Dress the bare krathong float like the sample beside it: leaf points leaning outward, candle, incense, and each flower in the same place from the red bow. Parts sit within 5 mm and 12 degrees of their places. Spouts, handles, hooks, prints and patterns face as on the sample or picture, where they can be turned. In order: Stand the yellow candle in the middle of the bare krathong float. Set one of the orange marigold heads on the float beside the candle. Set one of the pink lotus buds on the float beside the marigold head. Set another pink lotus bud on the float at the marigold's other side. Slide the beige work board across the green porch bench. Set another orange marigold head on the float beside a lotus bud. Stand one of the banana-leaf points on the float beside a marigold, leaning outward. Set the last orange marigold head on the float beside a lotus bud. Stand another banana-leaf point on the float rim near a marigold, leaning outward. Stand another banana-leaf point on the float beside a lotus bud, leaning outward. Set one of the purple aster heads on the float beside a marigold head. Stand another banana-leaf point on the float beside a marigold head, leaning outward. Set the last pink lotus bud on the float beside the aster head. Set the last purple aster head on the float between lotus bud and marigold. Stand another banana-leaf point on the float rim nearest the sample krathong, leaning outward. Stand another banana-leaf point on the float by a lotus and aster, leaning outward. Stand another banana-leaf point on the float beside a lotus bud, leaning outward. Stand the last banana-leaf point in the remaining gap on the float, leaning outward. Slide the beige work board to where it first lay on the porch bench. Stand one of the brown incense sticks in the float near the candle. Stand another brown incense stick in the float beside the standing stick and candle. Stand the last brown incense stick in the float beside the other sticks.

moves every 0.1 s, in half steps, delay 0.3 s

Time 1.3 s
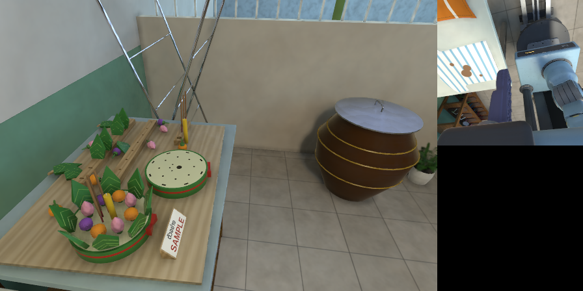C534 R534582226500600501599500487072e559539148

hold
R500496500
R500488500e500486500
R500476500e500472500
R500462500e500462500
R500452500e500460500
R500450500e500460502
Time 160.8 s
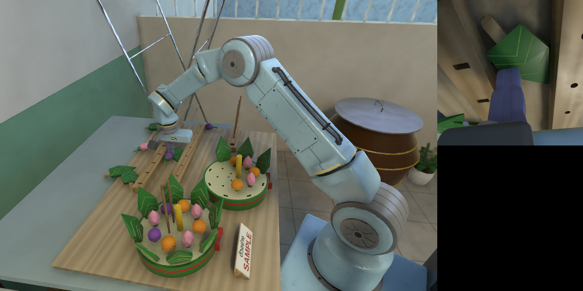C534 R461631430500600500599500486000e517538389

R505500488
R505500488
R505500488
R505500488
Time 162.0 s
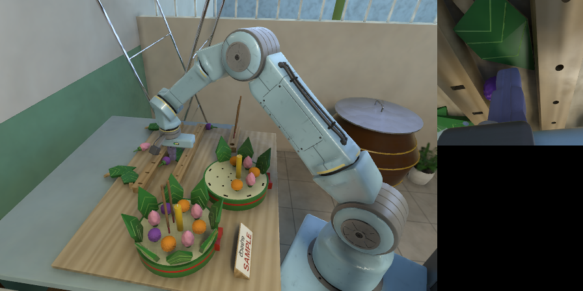C534 R463631422500600500599500486000e519533386

R500500500
R500494500
R500484500502502500500
R498478500
R494478497500500500500
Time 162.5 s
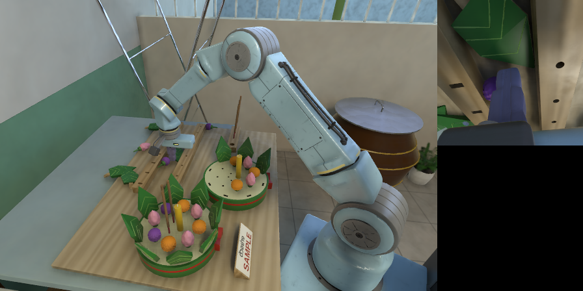C534 R463631422500600500599500486000e519533385

R488482497
R480488494
R477496494
R477502494
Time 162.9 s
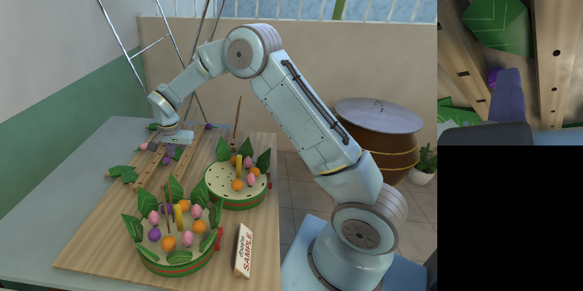C534 R462627422500600501599500485000e520531384

R482508494
R486514497
R492514497
hold
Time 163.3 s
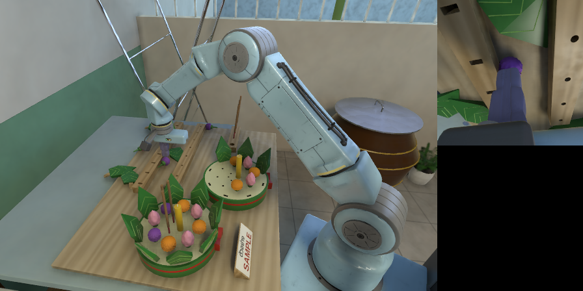C534 R458626420500600501599500485000e517533383

hold
hold
R500504500
hold
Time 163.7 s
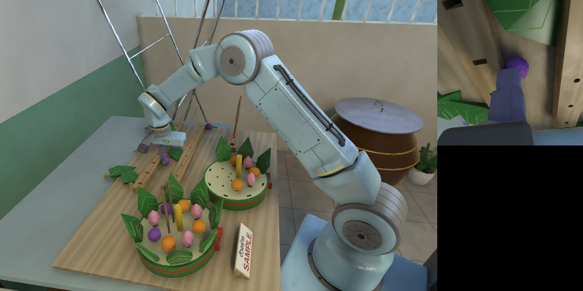C534 R456627420500600501599500485000e516534383

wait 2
R502504500
R506504497
R511504495
R513502493
R513502493
R515502493e512490503
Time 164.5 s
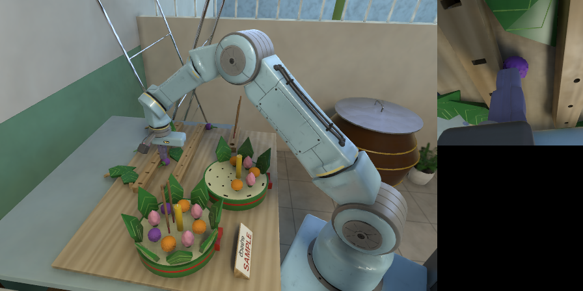C534 R457628420500600501599500485000e516534383

R515502493
R513500493
R515502491
R513502493
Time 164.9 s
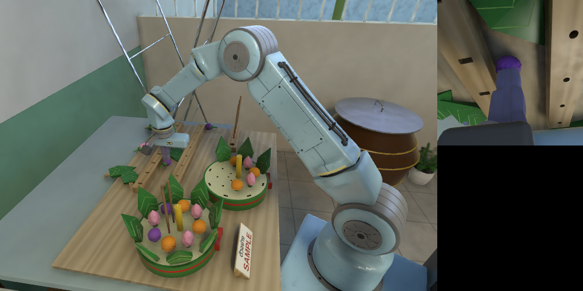C534 R460628418500600501599500485000e518532382

R511502495
R506502497
R504502498
R502502500
